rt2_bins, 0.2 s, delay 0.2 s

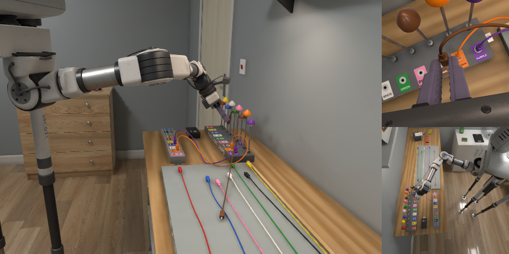R 768 412 156, 56 10 -82, 19 -98 0, 11. Base. Camera 837 -734 442, -18 95 -28, 98 19 3

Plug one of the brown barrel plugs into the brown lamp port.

0 129 131 101 130 123 135 255 128 128 128
